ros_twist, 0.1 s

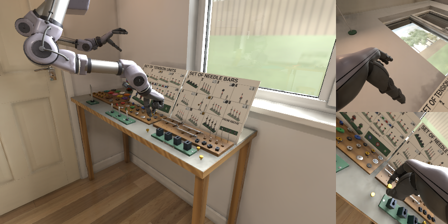R 284 -278 101, 2 2 -100, 89 46 3, 3, tips 15 34 124, 22 59 125, 5 43 69, -11 41 61, -27 38 55. L 289 257 416, 92 -14 -37, -34 20 -92, 96, tips 15 12 123, 26 -105 124, 5 -106 125, -16 -106 122, -40 -102 103. Base. Camera -19 -1080 434, 40 84 -35, 90 -43 1

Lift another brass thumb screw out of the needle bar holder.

right_twist: {linear: {x: -0.025, y: 0.136, z: -0.155}, angular: {x: -0.01, y: -0.02, z: -0.10}}
right_gripper: {position: 0.000}
right_thumb: {thumb_x: 0.000, thumb_y: 0.000, thumb_z: 0.000}
right_index: {index_x: 0.000, index_y: 0.000, index_z: 0.000}
right_middle: {middle_x: 0.000, middle_y: 0.000, middle_z: 0.000}
right_ring: {ring_x: 0.000, ring_y: 0.000, ring_z: 0.000}
right_little: {little_x: 0.000, little_y: 0.000, little_z: 0.000}
left_twist: {linear: {x: 0.000, y: 0.000, z: 0.000}, angular: {x: 0.00, y: 0.00, z: 0.00}}
left_gripper: {position: 0.096}
left_thumb: {thumb_x: 0.000, thumb_y: 0.000, thumb_z: 0.000}
left_index: {index_x: 0.000, index_y: 0.000, index_z: 0.000}
left_middle: {middle_x: 0.000, middle_y: 0.000, middle_z: 0.000}
left_ring: {ring_x: 0.000, ring_y: 0.000, ring_z: 0.000}
left_little: {little_x: 0.000, little_y: 0.000, little_z: 0.000}
cmd_vel: {linear: {x: 0.000, y: 0.000}, angular: {z: 0.00}}
